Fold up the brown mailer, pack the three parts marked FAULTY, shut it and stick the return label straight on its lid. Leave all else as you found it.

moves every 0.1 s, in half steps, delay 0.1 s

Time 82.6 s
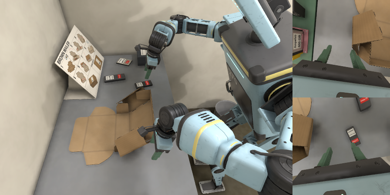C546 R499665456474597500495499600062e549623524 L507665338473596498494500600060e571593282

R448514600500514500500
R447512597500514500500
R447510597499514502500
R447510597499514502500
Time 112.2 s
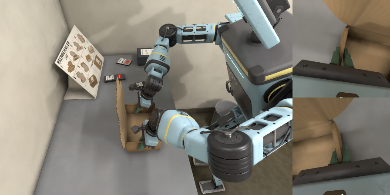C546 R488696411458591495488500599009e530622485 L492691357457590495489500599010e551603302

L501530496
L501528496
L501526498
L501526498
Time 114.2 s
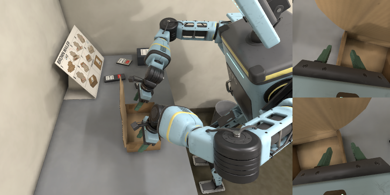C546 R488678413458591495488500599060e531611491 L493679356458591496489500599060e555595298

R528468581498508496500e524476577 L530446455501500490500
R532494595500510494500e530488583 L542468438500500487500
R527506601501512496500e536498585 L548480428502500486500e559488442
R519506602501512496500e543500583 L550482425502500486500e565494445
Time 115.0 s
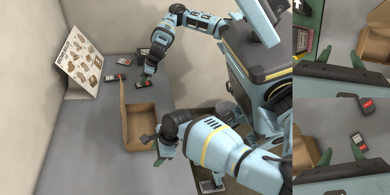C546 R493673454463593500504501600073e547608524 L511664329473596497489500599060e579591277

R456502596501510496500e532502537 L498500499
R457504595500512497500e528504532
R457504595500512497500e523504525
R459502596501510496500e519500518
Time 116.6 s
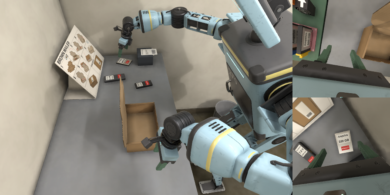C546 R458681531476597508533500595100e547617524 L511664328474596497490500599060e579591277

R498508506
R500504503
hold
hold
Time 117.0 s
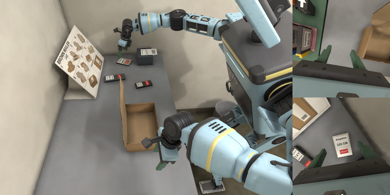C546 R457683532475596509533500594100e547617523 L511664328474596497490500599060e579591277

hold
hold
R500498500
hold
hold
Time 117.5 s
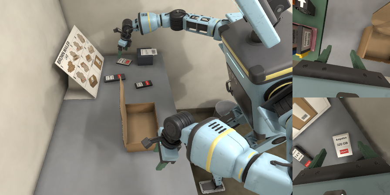C546 R457683532475596509533500594100e547617523 L511664328474596497490500599060e579591277

hold
R507540498
R512576495500498500500
R509578495
R503558497
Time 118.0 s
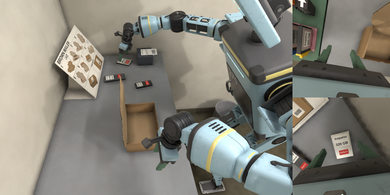C546 R459693531475597509532500595100e548623523 L511664328474596497490500599060e579591277

R500532500
hold
hold
R500500500500500500460
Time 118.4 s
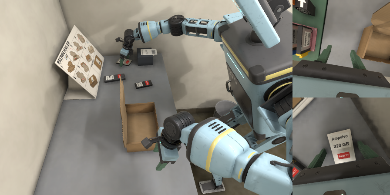C546 R459699531475596509533500595100e547625522 L511664328474596497490500599060e579591277

R500500500500500500460
R500500500500500500460
R500500500500500500460
R500500500500500500460
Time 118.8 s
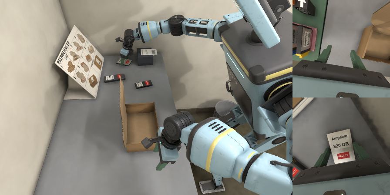C546 R459699531475596509533500595069e547625522 L511664328474596497490500599060e579591277

R500500500500500500490
R500500500500500500490
R500500500500500500490
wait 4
R501454498e504468514
R501408496
R505390488498496499500
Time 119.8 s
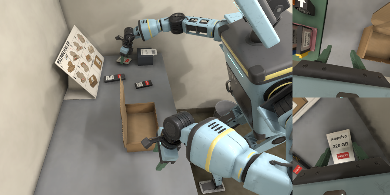C546 R459689531475596509532500595069e548619525 L511664328474596497490500599060e579591277

R512406473498488499500
R525436445500478500500
R537468416500468500500
R543488403498462499500
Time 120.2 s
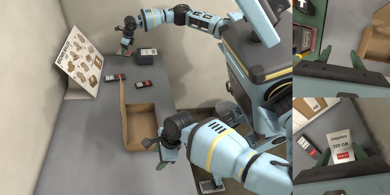C546 R464675519474596505517499599069e554611531 L511664328474596497490500599060e579591277

R542494400498460499500
R544500398498458499500
R544500398498458499500e506492505
R547500398500460500500e500488500
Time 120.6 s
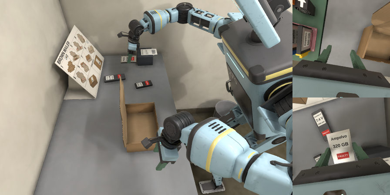C546 R474674497474597496486500599069e557610534 L511664328474596497490500599060e579591277

R545498397500460500500
R544500398500460497500 L500500500
R544500398500460497500
R545500400500460500500
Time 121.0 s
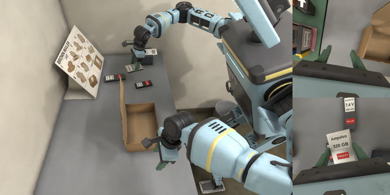C546 R484673475477597489456500590069e554610532 L511664328474596497490500599060e579591277

R547500401500458500500
R547498401498460499500e475496474
R544498398498460499500e470494467
R539498397500460500500e465496458
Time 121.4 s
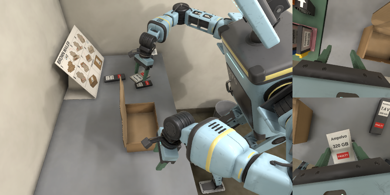C546 R495673452481597482431500572069e549609525 L511664328474596497490500599060e578591277

R534498395500460500500e458498444
R521498395500458500500e456500434
R508498391500458500500e455502426
R501496391498460499500e456502416
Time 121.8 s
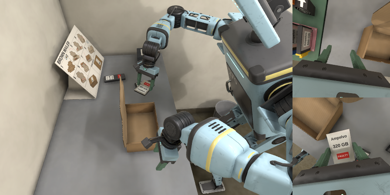C546 R500673432487597478413499550069e541609516 L511664328474596497490500599060e578591277

R499500392500460500500e459506408
R496496392500460500500e466506406
R496496392500460500500e472506403
R496498392500462500500e478508398
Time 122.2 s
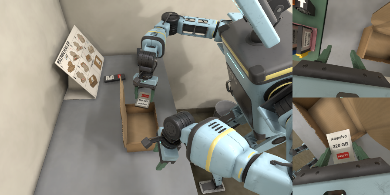C546 R499672408495597475402500521069e532610496 L511664328474596497490500599060e578591277

R497504395499462502500e486512399
R496526408499466502500
R500558429500474500500
R498584462500484500500
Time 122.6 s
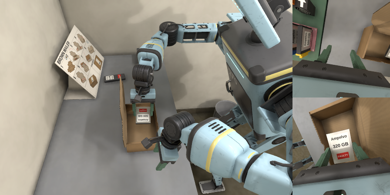C546 R499679385503597475400501492069e529616469 L511664328474596497490500599060e578591277

R498598490
R499588502
R500566503
R499534502
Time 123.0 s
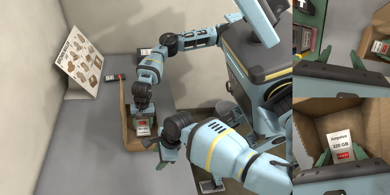C546 R499697383503597474401500489069e530626465 L511664328474596497490500599060e578591277

hold
hold
hold
R500504503500500500517
hold
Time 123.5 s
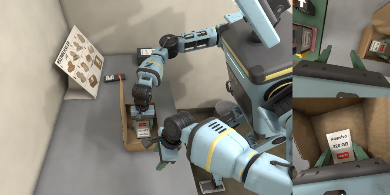C546 R498698383503597474401500489070e530627465 L511664328474596497490500599060e579591277

hold
R500500500
R500476500
R500434500
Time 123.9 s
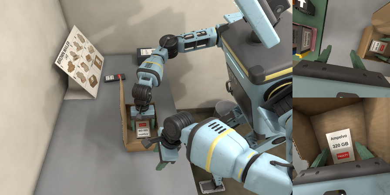C546 R499698383503597474401500489086e530626465 L511664328474596497490500599060e579591277

R499402502500502500500
R500396506500504500500
R502414528500510500500
R503442562500520500500
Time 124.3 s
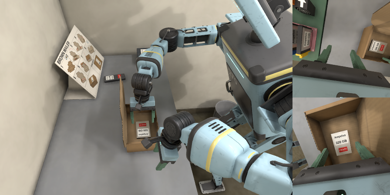C546 R499677384502597474400500492086e529615471 L511664328474596497490500599060e579591277

R502470591500530500500e505470593
R503490602500534500500e511478598
R502500603498534499500
R503504605500534497500
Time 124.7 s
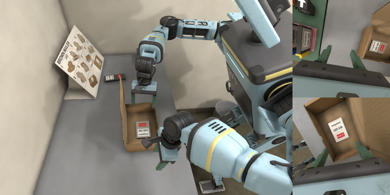C546 R499672402496597474401499511086e530610487 L511664328474596497490500599060e579591277

R503502605501536498496
R505504603500536500500
R497504602500534500500
R489504603500536500500e542494574
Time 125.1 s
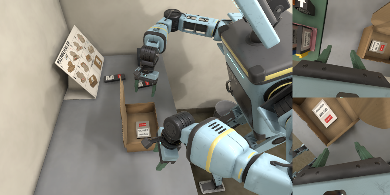C546 R500672427489596476409500540082e540610512 L511664328474596497490500599060e579591277

R473502597501536498500e535492555
R449500585501536498500
R430502577500536500500
R422502571500536500500
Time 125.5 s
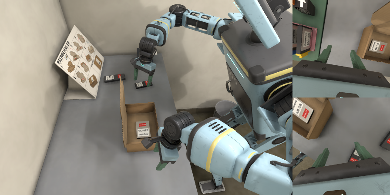C546 R491673448483597480423500564082e545610521 L511664328474596497490500599060e579591277

R421502569500536500500
R419502568502534501500
R419502568502534501500
R419500568502534501500
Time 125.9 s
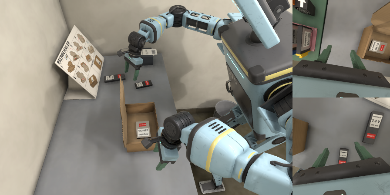C546 R476673461480597484441500581082e545611521 L511664328474596497490500599060e579591277

R418502567502536501500e483500470
R418504567500536503500e477502462
R430516556500530503500
R450542541502522501500
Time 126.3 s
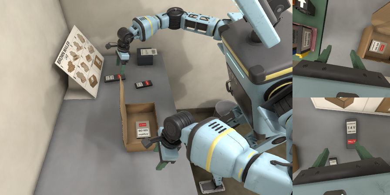C546 R456675478476597491467500595082e539613512 L511664328474596497490500599060e578591277

R468544525502514501500
R483532514
R491516505499502502500
hold
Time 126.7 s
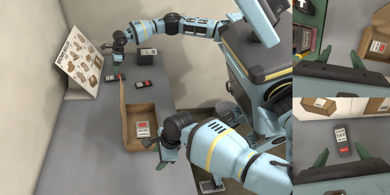C546 R450683483475597494476500597082e537617507 L511664328474596497490500599060e578591277

R498500499502500501500
hold
hold
hold
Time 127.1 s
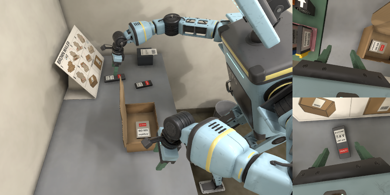C546 R449683483475597494476500597082e537617507 L511664328474596497490500599060e579591277

R498538499
R497576497500498500500
R497580497
R496556499
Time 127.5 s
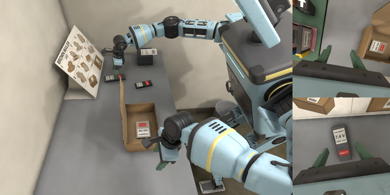C546 R449693483475597494475500597082e536623503 L511664328474596497490500599060e579591277

R500530500
R502510501
hold
R500500500500498500460
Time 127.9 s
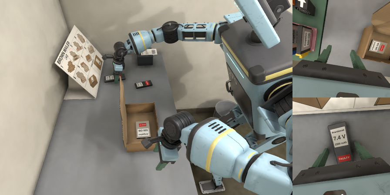C546 R449699483475597494476500597082e536626502 L511664328474596497490500599060e579591277

R500500500500498500460
R500500500500500500460
R500500500500502500460
R500500500500500500490
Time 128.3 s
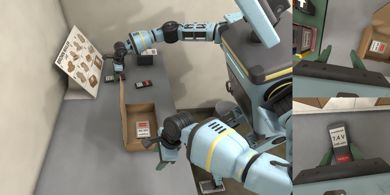C546 R449699483475597494475500597052e536626502 L511664328474596497490500599060e579591277

R500500500500500500490
R500500500500500500490
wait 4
R500454500
R501408498
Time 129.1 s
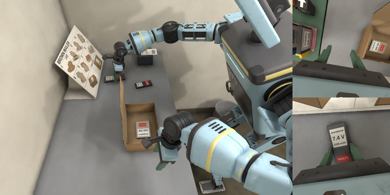C546 R449698483475597494475500597051e536624503 L511664328474596497490500599060e579591277

R509388492500496500500
R524402481498490499500
R546434461498480499500
R570468441500470500500e527470549
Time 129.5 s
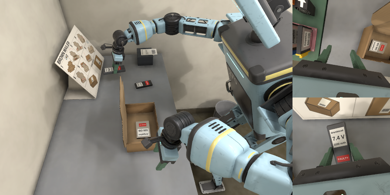C546 R452676480475596492470500595051e539613512 L511664328474596497490500599060e579591277

R584488432501466498500
R586496429500464497500
R586502429500464497500
R586500429498464499500
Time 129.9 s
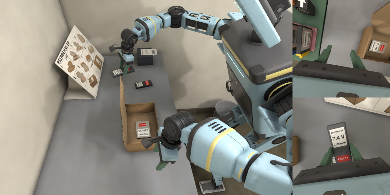C546 R471674465478597487446499584051e544610520 L511664328474596497490500599060e578591277

R586500429498462499500
R586500429498462499500
R582498425500462500500e495494493
R575498420500462500500e485492480
